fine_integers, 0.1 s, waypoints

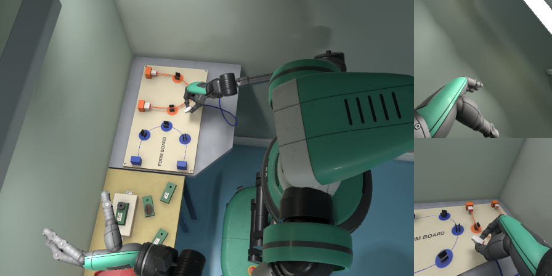R 366 -337 91, 26 30 -92, 76 -65 0, 1, tips 19 36 124, 16 58 125, 6 45 62, -10 43 56, -22 42 51. L 461 217 702, 65 -76 2, -76 -65 0, 96, tips 15 12 123, 21 -106 124, 4 -106 125, -13 -107 122, -28 -104 102. Base. Camera 181 371 1440, 8 -40 -91, -99 -9 -4
36615,-33679,9085,-26583,-12244,-5428,87,1880,3573,12428,1582,5798,12510,630,4522,6208,-1042,4292,5563,-2206,4205,5078,46062,21739,70192,16947,-7773,17224,9600,1505,1196,12310,2112,-10563,12425,398,-10617,12530,-1256,-10692,12153,-2808,-10440,10220,0,0,0

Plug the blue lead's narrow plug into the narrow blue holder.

38824,-30458,8585,-23880,-16024,-4919,0,2215,6680,10969,2222,2794,10936,627,4530,6210,-1041,4264,5612,-2113,4051,5152,46088,21805,70223,16936,-7775,17239,9600,1504,1196,12310,2112,-10562,12425,398,-10616,12531,-1257,-10692,12153,-2809,-10440,10221,31,5,9
